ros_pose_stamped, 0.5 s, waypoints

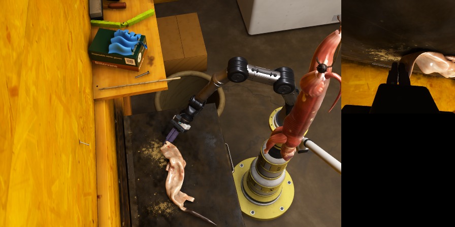R 566 3 38, 66 46 -59, -57 82 -1, 3. Camera 558 756 1516, -2 -53 -85, -99 14 -6
pose: {position: {x: 0.5664, y: 0.0034, z: 0.0376}, orientation: {x: -0.269, y: 0.850, z: 0.133, w: 0.432}}
gripper: {position: 0.0026}

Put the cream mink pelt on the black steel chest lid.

pose: {position: {x: 0.5661, y: -0.0091, z: 0.0249}, orientation: {x: -0.268, y: 0.851, z: 0.131, w: 0.432}}
gripper: {position: 0.0000}
